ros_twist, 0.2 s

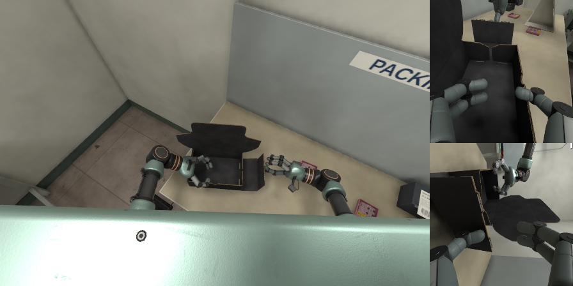R 397 -198 923, 32 94 -11, 4 11 99, 48, tips 0 -34 130, 12 31 131, -12 31 131. L 362 27 877, -6 -82 -57, -100 5 2, 42, tips 0 30 130, 12 -29 130, -12 -29 131. Base. Head 2 62. Camera 114 1 1629, 47 2 -88, 3 -100 0

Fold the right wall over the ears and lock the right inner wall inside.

right_twist: {linear: {x: -0.015, y: 0.080, z: 0.042}, angular: {x: 0.25, y: -0.10, z: -0.12}}
right_gripper: {position: 0.049}
right_thumb: {thumb_x: 0.000, thumb_y: 0.005, thumb_z: 0.002}
right_index: {index_x: 0.000, index_y: 0.000, index_z: 0.000}
right_middle: {middle_x: 0.000, middle_y: 0.000, middle_z: 0.000}
left_twist: {linear: {x: 0.000, y: 0.000, z: 0.000}, angular: {x: 0.00, y: 0.00, z: 0.00}}
left_gripper: {position: 0.041}
left_thumb: {thumb_x: 0.000, thumb_y: 0.000, thumb_z: 0.000}
left_index: {index_x: 0.000, index_y: 0.000, index_z: 0.000}
left_middle: {middle_x: 0.000, middle_y: 0.000, middle_z: 0.000}
cmd_vel: {linear: {x: 0.000, y: 0.000}, angular: {z: 0.00}}
head: {pan: 0.00, tilt: 0.00}
